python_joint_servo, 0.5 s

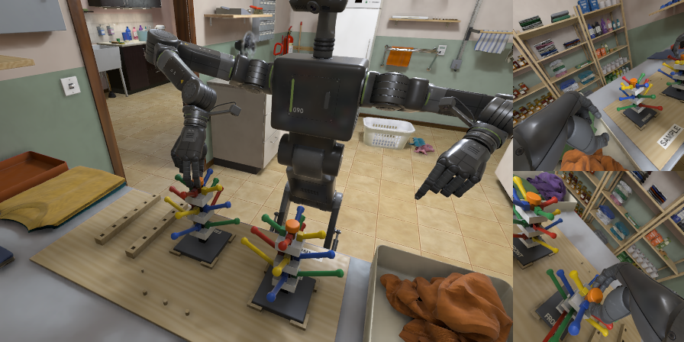R joints 122 56 -126 124 65 -51 63, 442 -202 248, 0 0 -100, 97 25 0, 24, tips 14 28 124, 24 67 125, 6 67 125, -11 43 56, -22 42 51. L joints 114 103 -105 127 102 -46 10, 361 325 312, 15 -39 -91, -93 26 -26, 18, tips 15 -24 124, 16 -70 125, 6 -44 74, -10 -40 66, -22 -39 60. Torso joints 373. Base. Camera 959 189 644, -80 -34 -50, -40 92 2
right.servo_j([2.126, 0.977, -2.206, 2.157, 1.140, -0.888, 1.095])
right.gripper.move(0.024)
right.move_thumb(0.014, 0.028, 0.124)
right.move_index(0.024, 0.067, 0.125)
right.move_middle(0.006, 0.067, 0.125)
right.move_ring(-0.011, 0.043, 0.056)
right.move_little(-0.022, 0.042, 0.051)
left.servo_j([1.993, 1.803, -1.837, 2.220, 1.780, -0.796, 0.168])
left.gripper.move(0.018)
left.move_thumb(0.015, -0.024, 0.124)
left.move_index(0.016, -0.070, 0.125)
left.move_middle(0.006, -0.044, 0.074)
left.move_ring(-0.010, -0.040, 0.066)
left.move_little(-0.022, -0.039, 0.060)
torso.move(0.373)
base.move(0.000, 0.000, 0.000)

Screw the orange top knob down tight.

right.servo_j([1.981, 0.638, -2.033, 2.046, 1.247, -1.630, 2.240])
right.gripper.move(0.009)
right.move_thumb(0.017, 0.038, 0.122)
right.move_index(0.023, 0.061, 0.124)
right.move_middle(0.006, 0.062, 0.124)
left.servo_j([1.993, 1.803, -1.838, 2.220, 1.780, -0.794, 0.168])
left.move_index(0.015, -0.070, 0.125)
left.move_ring(-0.010, -0.041, 0.066)
left.move_little(-0.021, -0.039, 0.059)
